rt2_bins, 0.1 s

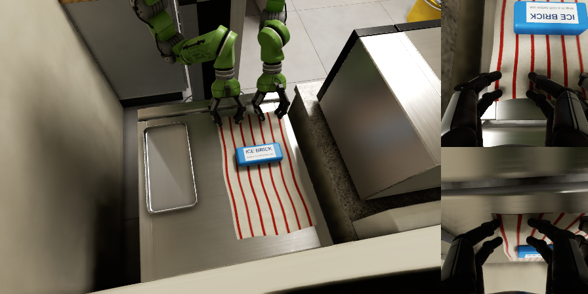R 415 -67 24, 50 -5 -87, 10 99 1, 44, tips 18 -30 146, 18 30 146, -18 29 146, -18 -30 146. L 430 84 24, 50 -5 -86, -10 -99 0, 44, tips 18 30 146, 18 -30 147, -18 -30 146, -18 30 146. Base. Camera 857 -208 743, -43 11 -90, 25 97 0

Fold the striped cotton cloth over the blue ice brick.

0 128 128 128 128 128 128 166 128 129 128 128 128 128 128 128 128 128 129 128 128 128 128 128 128 128 167 128 128 128 128 129 128 128 128 128 128 128 128 128 128 128
